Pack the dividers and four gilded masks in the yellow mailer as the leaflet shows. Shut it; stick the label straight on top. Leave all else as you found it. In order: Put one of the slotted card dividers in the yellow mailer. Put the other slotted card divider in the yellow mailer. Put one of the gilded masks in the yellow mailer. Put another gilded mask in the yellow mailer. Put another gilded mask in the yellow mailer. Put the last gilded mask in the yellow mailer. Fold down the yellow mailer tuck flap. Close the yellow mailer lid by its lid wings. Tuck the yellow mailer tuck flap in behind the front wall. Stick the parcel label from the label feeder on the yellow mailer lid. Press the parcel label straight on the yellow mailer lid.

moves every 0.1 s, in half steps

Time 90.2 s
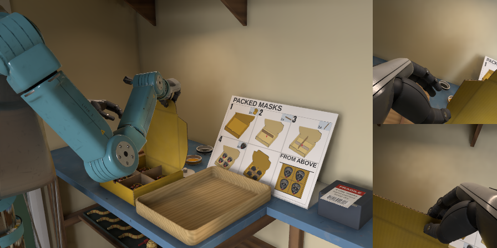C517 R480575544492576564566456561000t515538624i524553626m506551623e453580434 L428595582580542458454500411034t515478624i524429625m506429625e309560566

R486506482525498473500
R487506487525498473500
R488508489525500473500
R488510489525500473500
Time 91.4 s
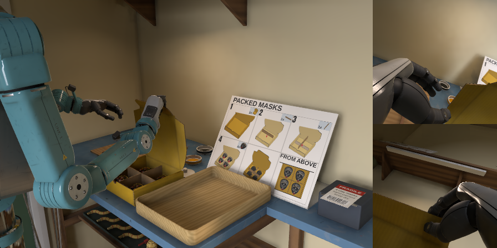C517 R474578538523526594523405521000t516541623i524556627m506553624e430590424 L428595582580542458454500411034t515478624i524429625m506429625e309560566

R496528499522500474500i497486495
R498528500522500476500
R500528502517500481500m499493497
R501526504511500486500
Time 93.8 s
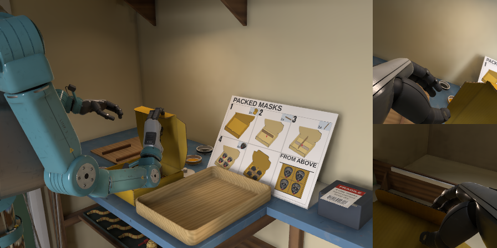C517 R473590538526499597499400499039t515524624i524578623m506578624e431589436 L428595582580542458454500411032t515477624i524430625m506429625e309560566

R505496495494500509500i500496500m500495500
R509468478488498524500i500494501m500493500
R512450464484498533500i500493501m500492500
R514448458483498537500i500494501m500493500
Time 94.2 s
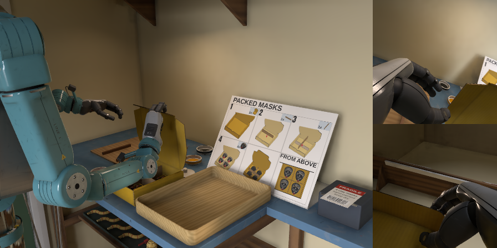C517 R475584533524511596516402507034t515523624i524572624m506571625e429590426 L428595582580542458454500411032t515477624i524430625m506429625e309560566

R517464463487496538500i500495500m500497500
R520484468489496539500i500498501m500500501
R523496472491496539500
R525498473491496539500i500501501
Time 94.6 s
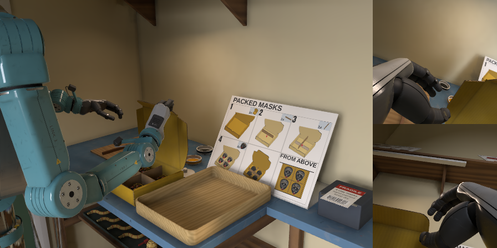C517 R479581526516525596542411516032t515523624i524570625m506570625e430590414 L428595582580542458454500411032t515477624i524430625m506429625e309559566

R527500473491496537500 L507500504
R527500473490498537500 L522500511
R527502473490498537500 L535500516
R528504476490496537500 L539500517
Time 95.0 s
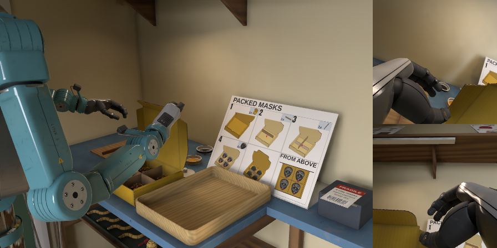C517 R484581520505535594564427524032t515523624i524570626m506570626e434588407 L433595584580542458454500411032t515477624i524430625m506429625e313560568

R531510482491496539500 L538500515
R533516491491496539500 L538500513
R533520497490496537500 L536500506
R535522498490496537500 L529500498
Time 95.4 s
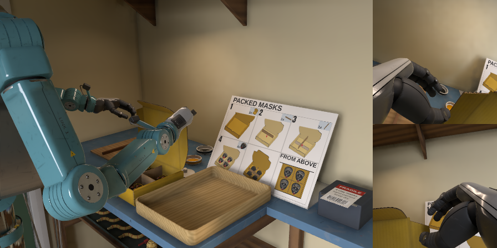C517 R491585519491541591580449531032t515523624i524570626m506570626e444584403 L440595587580542458454500411032t515477624i524430625m506429625e321560570

R535522498490498537500 L523500491
R535524500490496537500 L520500486
R534524502489496539500 L518500484500498500500
R534524502489496539500 L519500482
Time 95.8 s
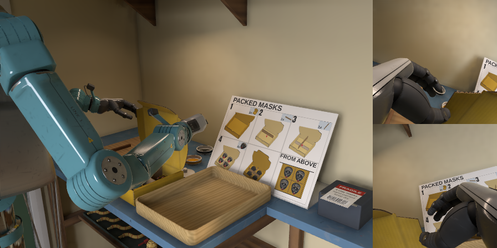C517 R497590519477544587590476536032t515523624i524570626m506570626e456577402 L445596584581542458454500411032t515477624i524430625m506429625e325562569

R522522513490498535500 L518500484e513508495
R503518533492498527500e532484530 L518498484
R482516551495498521500e514502544 L518500484
R474514558496498518500e498514553 L519502482
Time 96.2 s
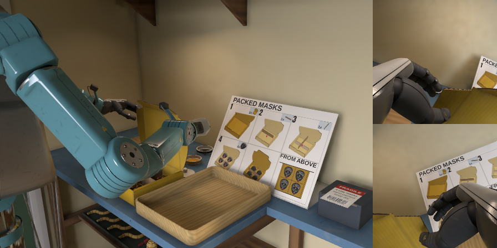C517 R496594526467542585592495538032t515523624i524570626m506570626e463573407 L448596580581542459454500411032t515477624i524430625m506429625e328565567

R477510548497498514500e492518545 L513500487
R486504524e494510525
R497500505498500502500 L502500498
hold
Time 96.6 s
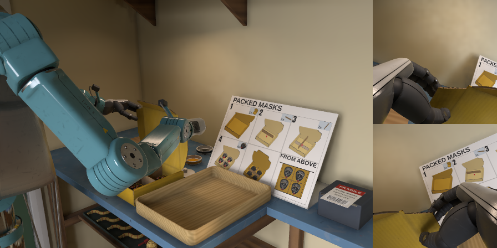C517 R494595531465542584592500539032t515523624i524570626m506570626e462575413 L450595579581542459454500411032t515477624i524430625m506429625e329566567

hold
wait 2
R500502500
hold
R500502500
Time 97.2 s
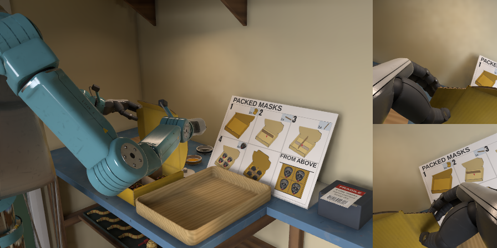C517 R494595531465542584592500539032t515523624i524570626m506570626e462575413 L450595579581542459454500411032t515477624i524430625m506429625e329566567

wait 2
Rt500504501i500494500m500494500 Lt500496500i500504500m500505500
hold
Rt500504500i500494500m500494500 Lt500496500i500504500
Rt500506500i500494500m500494500 Lt500496500i500504500m500505500
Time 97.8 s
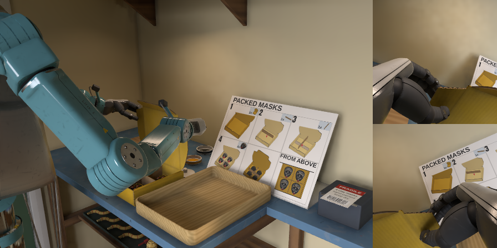C517 R494595531465542584592500539023t515527625i524565626m506564626e462575413 L450595579581542459454500411024t516473624i524434625m506434625e329566567

Rt500506500i500494500m500494500 Li500504500
Ri500493500m500494500 Lt500497500i500504500m500505500
Rt500505500i500493500m500494500 Lt500497500i500504500m500505500
Rt499506500i500493500m500494500 Lt499496500i500504500m500505500
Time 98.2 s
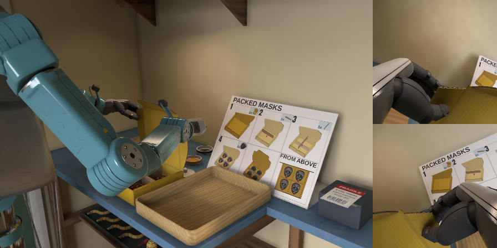C517 R494595531465542584592500539009t516533625i524557626m506557626e462575413 L450595579581542459454500411016t516470624i524439625m506440625e329566567

Rt499506499i500493499m500494499 Li500504500m500505500
Rt500506499m500495499 Lt500496500i500505500m500505500
Rt500504499i499497499m500498499 Lt500496500i500505500m500505500
Rt501509497i498496498m499496497 Lt500496500i500505500m500505500
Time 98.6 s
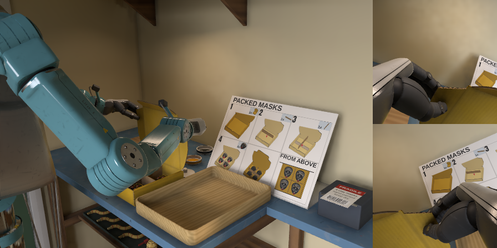C517 R494595531465542584592500539001t515536625i524551625m507553626e462575413 L450595579581542459454500411006t515465624i524444625m507445626e329566567

Rt502515494i498494497m499493496 Lt500496500i500505500m500500499
Rt502516494i498493497m499492496 Lt500499500i500503500m500501499
R500500500 Lt501495498i499502499m499504498
Lt501490496i498504498m499508497
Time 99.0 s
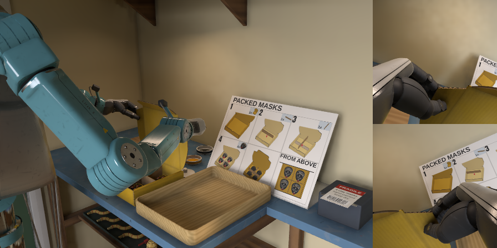C517 R494595531465542583592500539000t515538624i523550625m506553625e462575413 L450595579581542459454500411001t515463624i524448625m507446625e329566567

Lt501486495i498505497m499509496
hold
Li499505498
Lm499509496
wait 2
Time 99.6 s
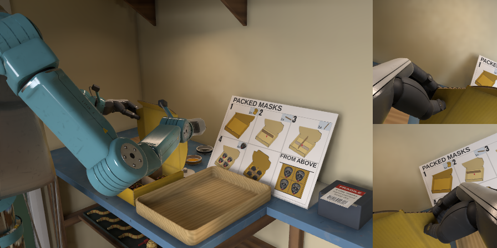C517 R494595531465542583592500539000t515538624i523550625m506553625e462575413 L450595579581542459454500411000t515462624i523449625m506447625e329566567

Re509492496
Re525478491
Re533470489
Re535468492
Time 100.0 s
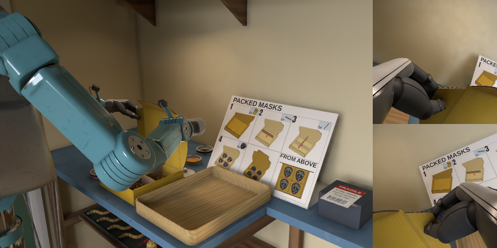C517 R494595531465542584592500539000t515538624i523550625m506553625e466572412 L450595579581542459454500411000t515462624i523449625m505447625e329566567

Re532470495
Re528470496
Re525472498
Re521476499 L498500500
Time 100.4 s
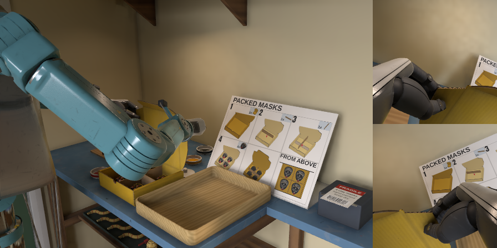C517 R494595531465542583592500539000t515538624i523550625m506553625e472566411 L450595579581542459454500411000t515462624i523449625m505447625e329566567

R493502496500512500500e491510496 L494500490500488500500
R483502492500528500500e450550493 L489500483500474500500
R476502486500538500500 L485500478500464500500
R476504488500540500500 L487502476500460500500
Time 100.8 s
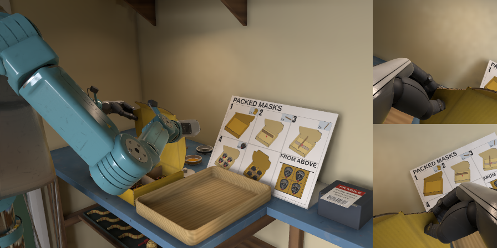C517 R491595529482542589598500520000t514538624i523550625m506554626e465573410 L448595576587543475472500404000t514462623i523449624m505446626e327575556

R475504492502540500500 L489502475500460500500
R473504494502540500500t503514495i499494498m499490495 L490502473500460500500i499503498m500511494
R466506494500538502500e411548531 L491504467498462498500
R464506498500538502500e415540538 L494504464498464498500e530536396
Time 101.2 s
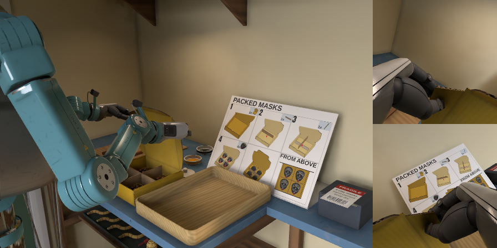C517 R487596526507542590600500493000t513539623i524550625m506556626e447584414 L445596573590543500499500400000t514460623i523448624m507444627e331587535

R463506502500534500500 L498504463498468500500e531522419
R461506508500528500500t504512496m499487493e438522537 L503504462498472500500t502491497i499506498m498515492e528512443
R464506512502520502500e462512532 L509504463498480498500e525506463
R468506515502512502500t504509497i497492497e477508528 L512502466500486498500e522504476
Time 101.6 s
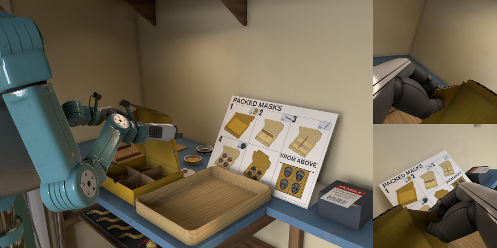C517 R483596526524542588596500474000t515541623i525553626m506555625e435589420 L444597568589542516518501402000t514459623i523447625m505446626e335590523

R471504518500508502500e486504524 L515502471500492500500e520502486
R475502519500506502500i497489495m499490495e493502523 L516502475498494500500m500511494e518500492
R480502516t502511496i497490496m499492496e496500518
R485502513 L509500486i499507498m500509496
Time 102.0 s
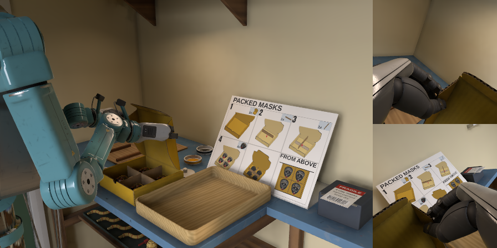C517 R480596527529542586595500468000t516539624i525554626m506553625e433589423 L445597565588543521523501403000t516461624i523446625m506447625e338590521

hold
hold
hold
R487504511t500507498i499493498m500496498 L511500486t499493498i499505498m500506497e505500505
R485504513t500501500i500499500m500499500 L512500484t500499500i500501500m500501500e504498511
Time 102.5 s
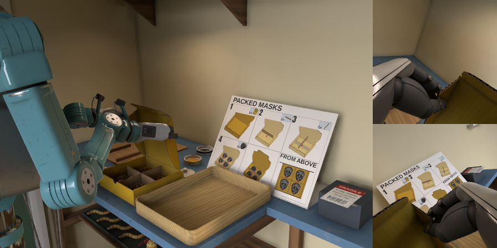C517 R480596528529542586595500468000t516539624i524555627m505553625e433589424 L445597565588543522524500403001t516461624i524445626m506447626e338590521

R482504514t500499500i500501500m500501500 L515500481t500501500i500499500m500499500e505498513
R480504516t500498499i499500499m500501499 L515500479t500502500i499500500m499499500e506498512
R480504516t499498500i499499499m500500499 L513502480i499501499m499500499e506498512
R482504514t500497500i498498499m500500499 L512502482t499502499i499502498m500500498e506496512
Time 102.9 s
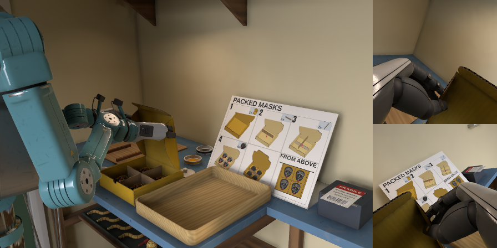C517 R478596529529542586595500469009t516536624i525563628m506558626e432590425 L446597562588542521523500403009t517464624i525437628m506442627e339590523

R483504512t499492500i499503498m500505499 L512502484t499507500i499498498m500493498e507496514
R485504513t499485500i499507497m500512499 L512502484t499515500i499493498m500487498e508498512
R485504511t499487500i499509496m500514498 L510502484t499513500i498494497m500486498e507500506
R488504509t500494500i498503496m501512499 L509500486t499507500i498498497m500488498
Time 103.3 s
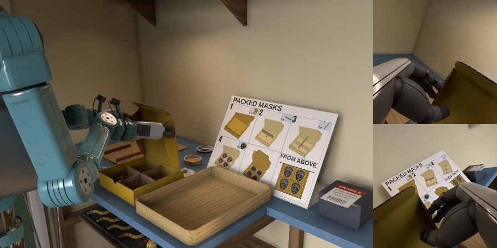C517 R475596531528542586595500469033t515524624i525574626m506569625e431590426 L448597560588542521523500403033t516476624i525425626m506430625e340590525

R488502508i498499497m501508499 L507500489i498502497
R494502501500496500500t500501500i499495498 L501502494500504500500i499506498m500501501
R515504469501484494500i500493499m501501500 L471502518505516497500t500499500i500508499m500505502
R540504435503472488500i500491500m500496501e561480395 L441502544512528494500i500509500
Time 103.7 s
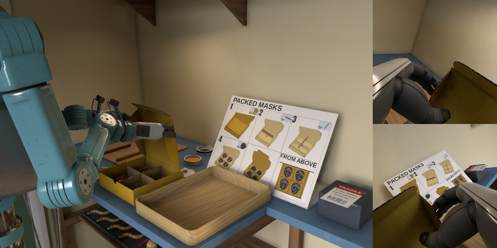C517 R476597529525541588596499473038t515523624i523575623m507576624e432590422 L446597561589542517519501402036t515477624i523425624m506427625e336589527

R551502430501466486500i500492500m500494501 L436500555515534495500i500507500e393470574
R549500446501464486500i500497502 L451498554515536497500i500502501
R548500462499464485500i501500502 L466500552515536499500i501499502
R543500473497464485500 L477502546514536501500
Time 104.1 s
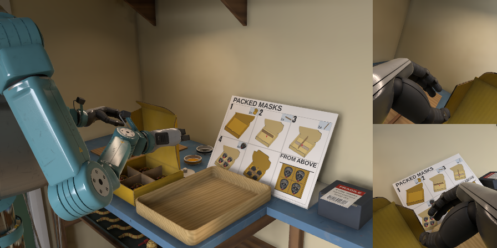C517 R485597517506539592599488498032t515523624i523569625m507571625e448582402 L435597571592539499494512401031t515477624i523431625m506429625e317582543

R536500488495466487500 L492504535514534503500
R529498500492466488500 L504504528513534505500
R524498510490466490500 L511506523510534509500
R522498513488466491500 L514506522509534512500
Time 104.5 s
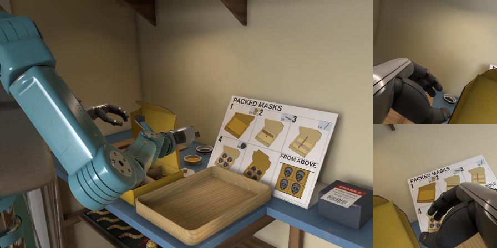C517 R490597516487543589595480523032t515523624i524570625m507571625e460572398 L435598576588543480469520407032t515476624i524430626m506430625e314573555

R520498513485466494500 L516506520507534514500
R520498513482466496500 L516506520506534518500
R521498515482466498500 L516506518504534519500
R521496515479468501500 L514504520501532521500
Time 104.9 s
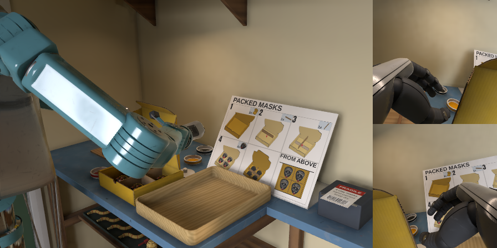C517 R494597519468553578585481548032t515523624i524570625m507571625e476557402 L438600579575554461445519419032t515476624i524430626m506430625e320559570

R520496513479470503500 L514504520499530522500
R520498511478470505500 L514504520497530524500
R518498512476470507500 L515504516495530523500
R517498514476470507500 L515502514495530523500
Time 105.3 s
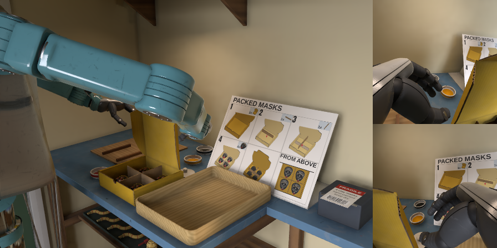C517 R497597521450562560573493568032t515523624i524570625m507571625e489536414 L440601582556563446426507433032t515476624i524430626m506430625e333540582

R515498514476470507500 L516502512495530523500
R511500515477470509500 L516500510492528525500
R509500514477472511500e499466584 L517500508492528525500
R507502516477472511500e491486584 L517500506490528524500e580492481
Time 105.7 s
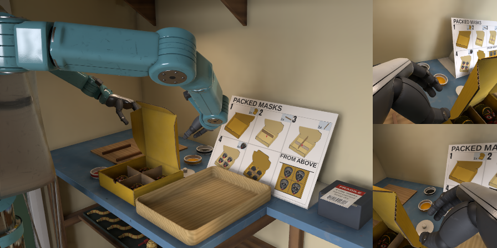C517 R499597523435566538557509581032t515523624i524570625m507571625e491524431 L443601584532567433414490450032t515476624i524430626m506430625e351529583

R507502516476472513500e482504588 L515502506488528524500
R505500515478474514500 L514504503489526522500
R502500511486484507500 L510500502493518513500
R499500504495494503500
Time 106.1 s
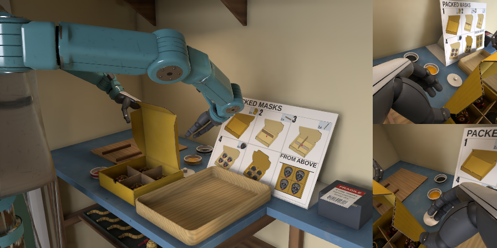C517 R500597526425564517541525588032t515523624i524570625m507571625e487526447 L445601585510564424409475467032t515476624i524430626m506430625e367533576

hold
R498500500
hold
hold
